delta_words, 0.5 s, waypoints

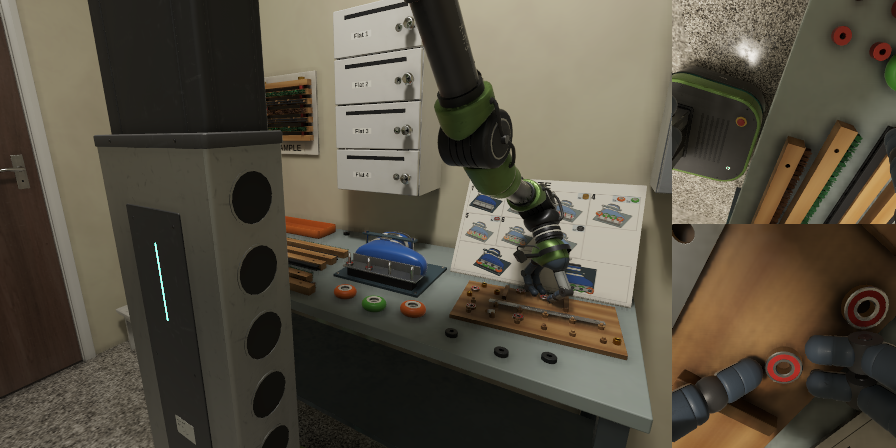R 490 416 798, 0 100 0, -16 0 99, 24, tips 0 -21 129, 12 20 130, -12 20 131. L -424 261 1061, 0 100 0, 36 0 93, 126, tips 0 75 145, 12 -74 147, -12 -74 147. Base. Camera 426, -1 26 97, 100 3 0

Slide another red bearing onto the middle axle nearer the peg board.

R down 1 tipaway 0 close 24t500506500i500492500m500490500 L right 0 B500500500
